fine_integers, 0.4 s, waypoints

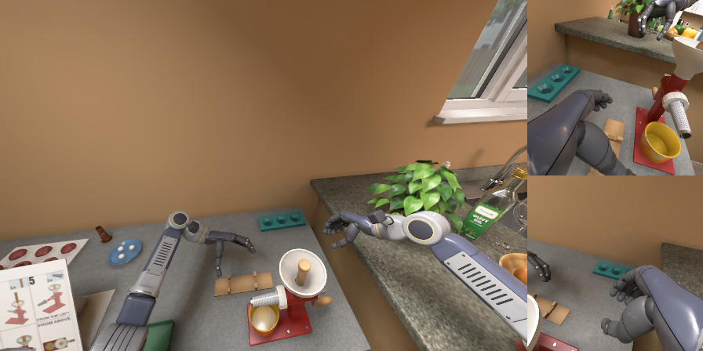R 504 -164 259, -10 52 -85, 96 27 4, 37, tips 15 21 124, 22 72 125, 4 72 125, -12 73 122, -27 74 110. L 457 135 151, -52 -53 -67, -71 71 -1, 96, tips 15 19 119, 21 -113 120, 4 -113 122, -12 -114 118, -28 -111 98. Base. Camera 123 9 723, 84 9 -54, 11 -99 0
50361,-16445,25899,-16093,-21415,-5121,3655,1510,2080,12438,2155,7240,12505,357,7232,12502,-1238,7267,12189,-2740,7449,10970,45704,13526,15140,8961,-21671,4037,9600,1516,1936,11926,2110,-11331,11994,370,-11297,12171,-1235,-11396,11778,-2827,-11115,9752,0,0,0

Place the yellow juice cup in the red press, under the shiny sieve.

done
